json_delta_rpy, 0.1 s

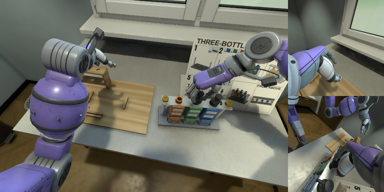R 438 -184 168, -1 0 -100, -6 100 0, 25, tips 14 26 124, 24 64 125, 7 66 125, -10 42 56. L 538 156 244, 44 -45 -78, -71 -71 0, 27, tips 15 -18 124, 15 -76 126, 7 -44 74, -10 -40 66. Base. Head 3 54. Camera 149 3 570, 58 3 -81, 5 -100 0

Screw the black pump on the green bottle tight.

{"right": {"position": {"x": -0.3, "y": -0.1, "z": 0.1}, "rotation": {"roll": 0.0, "pitch": -0.1, "yaw": -6.9}, "grip": 0.10}}
